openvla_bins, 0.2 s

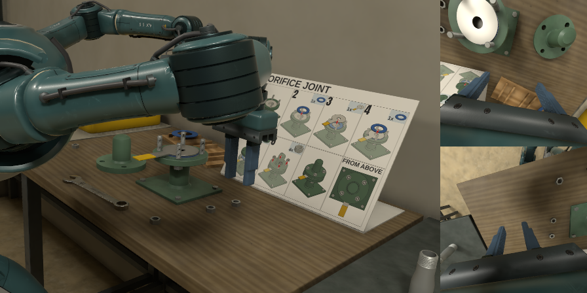R 35 50 821, -7 96 27, -69 -25 68, 34. L -95 -91 1203, -7 96 27, -71 -24 66, 97. Base. Camera 412, 8 -96 -28

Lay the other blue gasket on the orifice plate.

128 128 128 128 128 128 80 126 123 166 128 125 127 225 128 128 128
